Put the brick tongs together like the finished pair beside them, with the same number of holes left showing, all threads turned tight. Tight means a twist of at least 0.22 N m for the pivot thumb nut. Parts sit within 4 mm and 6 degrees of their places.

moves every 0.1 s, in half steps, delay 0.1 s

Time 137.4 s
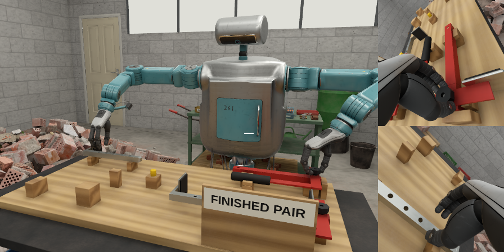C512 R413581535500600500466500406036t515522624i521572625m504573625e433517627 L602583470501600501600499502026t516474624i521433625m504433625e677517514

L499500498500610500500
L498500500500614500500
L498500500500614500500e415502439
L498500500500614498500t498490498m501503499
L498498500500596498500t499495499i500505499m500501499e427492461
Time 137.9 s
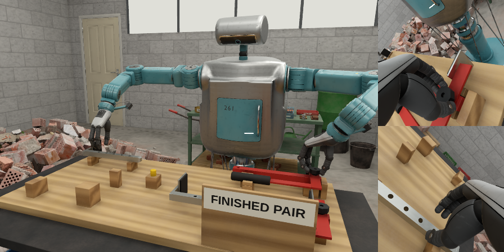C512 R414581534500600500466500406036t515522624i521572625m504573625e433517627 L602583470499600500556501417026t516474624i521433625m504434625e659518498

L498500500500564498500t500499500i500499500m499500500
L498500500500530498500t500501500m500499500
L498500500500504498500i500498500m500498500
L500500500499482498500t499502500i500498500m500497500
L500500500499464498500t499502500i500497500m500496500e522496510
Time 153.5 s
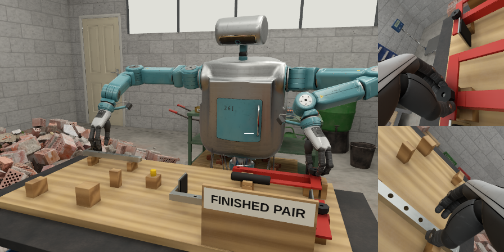C512 R413581535500600500466500406036t515522624i521572625m504573625e433517627 L602584470500600500483500598025t516473624i521433625m504434624e668515505

L502500500500604500500
L502500500500592500500
L502500499500576502500
L502500499500562502500
L500500498500554500500t501474491
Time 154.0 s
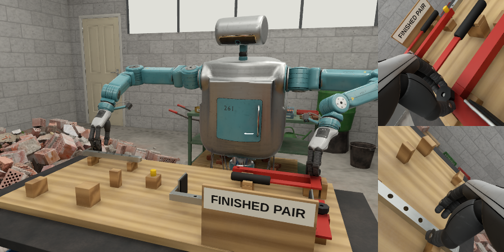C512 R413581535500600500466500406036t515522624i521572625m504573625e433517627 L602584470501600500565499576025t517473624i521432625m504434624e681517520

L500500498500552500500e496490493
L500500500500552500500
L500500500500552500500
L500500498500552500500
L500500498500552500500t499474491
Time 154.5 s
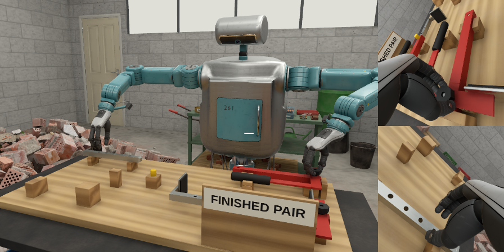C512 R414581535500600500466500406036t515522624i521572625m504573625e433516627 L602584470501600500593500537025t517473624i520432625m504434624e680516519

L500498500500552500500
L500498500500554500500
L500498500500554500500
L500498500500552500500e471492468
L500498500500552500500
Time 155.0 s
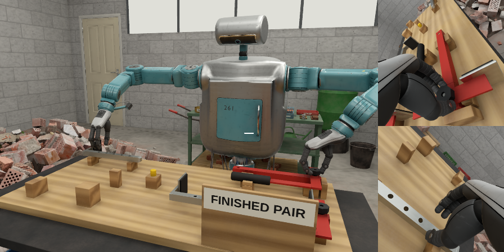C512 R414581534500600500466500406036t515522624i521572625m504573625e433517627 L602583470500600500599500489025t517473624i520432625m504434624e675516512

L500498500500554500500t497474491
L500498502500548500500
L500498502498532500500t494475491
L500498502498522500500
L500500502500520498500
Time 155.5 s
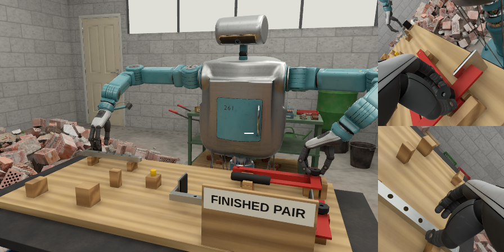C512 R414581534500600500466500406036t515522624i521572625m504573625e433516627 L602583470499600500587500451024t520472624i520432625m504435624e668516505

L500500500500520498500t492475491i501519494
L500498500500518500500
L500500500500494500500
Lt490475491
hold
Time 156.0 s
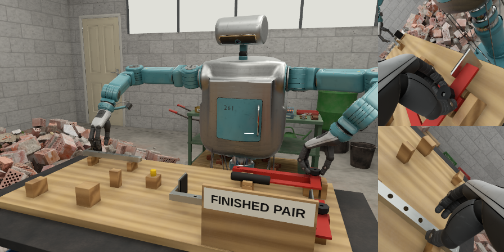C512 R413581534500600500466500406036t515522624i521572625m504573625e433516627 L602584470500600500582500443024t520472624i521432625m503435624e666516503

hold
hold
R500514500i500499500m500499500 Lt495485496i500511497m501504499
R500530500t500506499i499495499m500497499 Lt499497500i500502500m500501500
R500536500t500501500i500497500m500497500 Lt500501500i500499500m500499500
R502536500t500504500i500497500 Lt500501500i500498500m500498500
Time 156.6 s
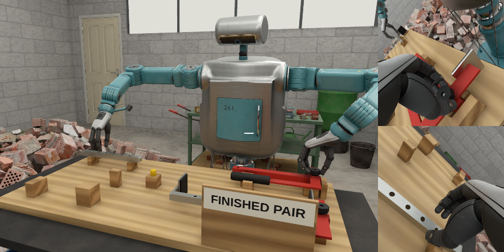C512 R414584535500600500466500406034t515522624i521571625m504572625e433517626 L602583470500600500584500445025t519473624i521432625m504434625e666516504

R500530500t501510498i500494499m500496499 Lt499502500i500498500m500498500
R500524500t500503501i500496500m500496500 Lt499502500i500498500m500497500
R500514500t500502501i500496500m500495500 Lt497507500i500495500m500493500
Rt499500502i500498501m500496501 L500498500t497506500i500495500m500494500
R500500500t500503500i500496500m500495500 L500482500t497505500i500497500
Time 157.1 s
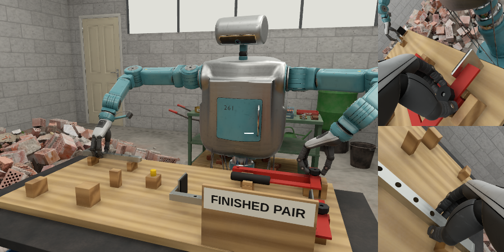C512 R414591535500600500466500406022t516529624i521565625m504566625e432518625 L602584470500600500583500444033t519476624i521428625m503430625e666516503

Rt500505500i500495500m500495500 L500462502t498502500m501499501
Rt500506500i500499500m500494500 L497446505500492500500t498500500
Rt500507498i500496499m500498499 L493440511500482500500
Rt501517494i499490496m500496497 L488454514500472500500
Rt502525490i499485494m501493496 L485474517502468500500e523490522
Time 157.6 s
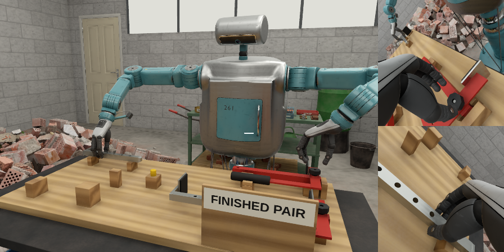C512 R414591534500600500466500406017t515530625i521562626m504562626e432518625 L602573471500600500586500450041t516481625i521425625m504426626e669513506

Ri499484494m501492496 L483484518502466500500e521490522
R500496500t503524491m501491497 L483486518500464500500
R500486500 L485486519500464502500
R500474500 L487486519500464502500
R500464498 L487484519500464500500
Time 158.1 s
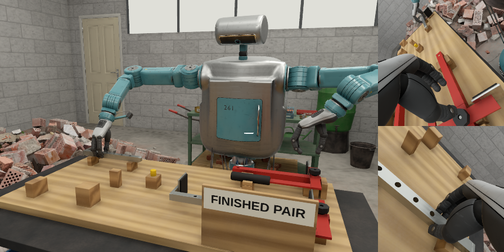C512 R414591535500600500466500406015t515532624i521561625m505562625e432518625 L597568476500600500598500480041t515481625i521425625m504426626e675512512

R500460498 L485486519500466500500
R500460500 L485488517500468500500
R500468500 L490490516500472500500
L493490513500478500500
L494494507501486502500
